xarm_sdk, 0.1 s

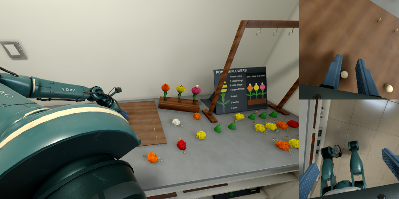R 388 -151 374, 0 0 -100, 0 -100 0, 110. L 253 555 79, 58 -8 -81, -13 -99 1, 25. Base. Head 55 32. Camera 81 73 496, 49 69 -54, 82 -58 0
right.set_servo_cartesian([387.9, -151.2, 374.4, -180.0, 0.0, 0.0])
right.set_gripper_position(850)
left.set_servo_cartesian([252.8, 555.4, 79.4, 179.5, -36.0, -7.4])
left.set_gripper_position(193)
base.move(0.0, 0.0, 0.0)
head.move(54.7, 32.4)

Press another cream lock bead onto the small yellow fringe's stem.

right.set_servo_cartesian([388.1, -151.2, 374.2, -180.0, 0.0, 0.0])
left.set_servo_cartesian([236.7, 560.0, 69.7, 179.8, -35.6, -8.9])
base.move(0.1, 0.1, 0.0)
